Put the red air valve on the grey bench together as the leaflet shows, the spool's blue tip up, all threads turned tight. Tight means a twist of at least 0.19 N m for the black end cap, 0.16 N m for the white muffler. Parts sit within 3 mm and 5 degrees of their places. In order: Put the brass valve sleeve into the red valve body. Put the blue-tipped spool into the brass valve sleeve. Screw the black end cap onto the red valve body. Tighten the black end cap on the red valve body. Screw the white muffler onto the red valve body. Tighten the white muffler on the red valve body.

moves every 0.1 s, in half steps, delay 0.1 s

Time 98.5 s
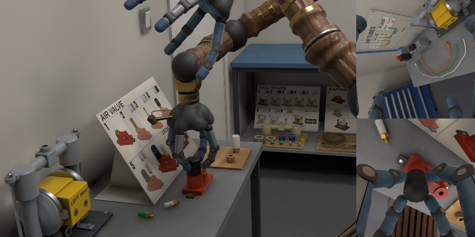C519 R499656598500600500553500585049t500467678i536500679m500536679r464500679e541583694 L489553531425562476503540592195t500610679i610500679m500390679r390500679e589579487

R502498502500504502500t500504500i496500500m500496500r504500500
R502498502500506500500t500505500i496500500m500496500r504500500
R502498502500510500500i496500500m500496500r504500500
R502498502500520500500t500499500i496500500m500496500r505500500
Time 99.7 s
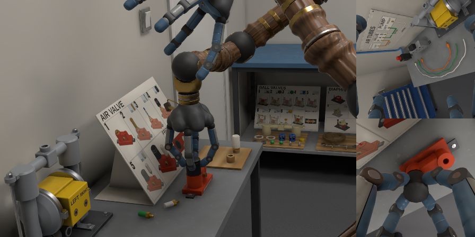C519 R499656598500600500597500474036t500472679i529500678m499528678r473500678e547593691 L489553531425562476503540592195t500610679i610500679m500390679r390500679e589579487

R504498502500602500500
R504498502500600500500
R504496502500600500500
R504498502500602500500
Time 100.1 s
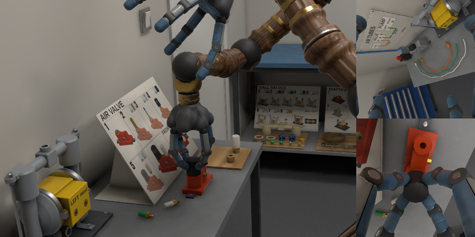C519 R499656598500600500550500414036t500472679i529500678m499528678r473500678e551599688 L489553531425562476503540592195t500610679i610500679m500390679r390500679e589579487

R504498502500602500500
R504496500500600500500
R504498500500600500500t500514493i483498491m502483491r517501491e515512476
R504498500500600500500
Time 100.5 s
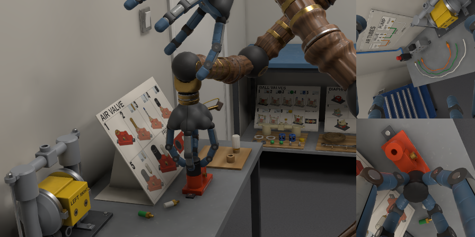C519 R499656598500600500474500403036t500472679i529500678m499528678r473500678e557605684 L489553531425562476503540592195t500610679i610500679m500390679r390500679e589579487

R504498500500600500500
R506496499500602500500
R506496499500602500500
R504496500500600500500
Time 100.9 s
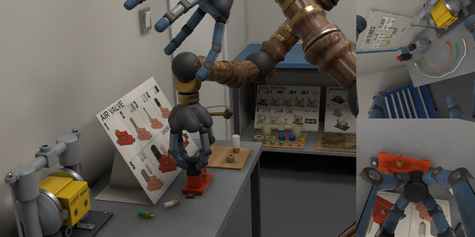C519 R499656598500600500413500450036t500473679i529500678m500529678r473501678e561609679 L489553531425562476503540592195t500610679i610500679m500390679r390500679e589579487

R504496498500600502500
R504496498500600502500e513508476
R504496498500600500500
R502496500500602500500
